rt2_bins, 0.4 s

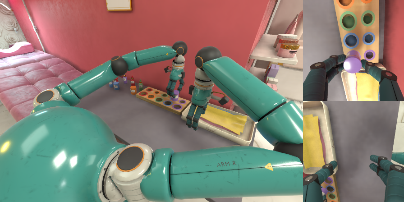R 426 -261 143, 9 -1 -100, -100 0 -9, 79, tips 0 -49 146, 12 47 146, -12 47 147. L 597 -67 108, 0 0 -100, 99 -17 0, 33, tips 0 25 145, 12 -25 146, -12 -25 147. Base. Camera -10 -379 503, 65 52 -55, 61 -79 -2

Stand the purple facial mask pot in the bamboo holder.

0 128 128 128 128 128 128 96 128 128 128 128 128 128 128 128 128 127 114 109 128 128 128 219 128 128 128 128 128 128 128 128 128 128 128 128
